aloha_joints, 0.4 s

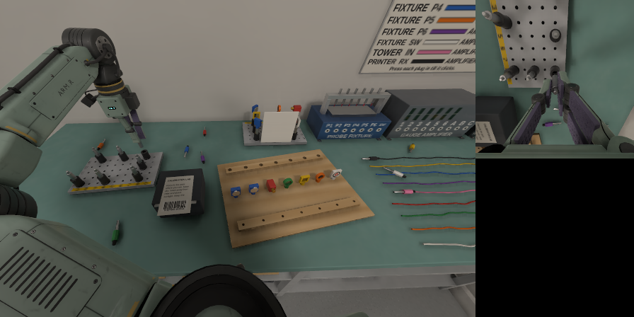R joints -62 107 75 80 -104 -107 75, 747 185 114, 0 0 -100, 99 -13 0, 9. Torso joints 568. Base. Camera 235 -20 451, 69 -18 -70, -25 -97 0
[-1.078, 1.859, 1.315, 1.401, -1.823, -1.863, 1.305, 0.07, 0.568, 0.000, 0.000, 0.000]

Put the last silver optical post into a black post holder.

[-1.086, 1.834, 1.323, 1.427, -1.805, -1.847, 1.295, 0.00, 0.568, 0.000, 0.000, 0.000]
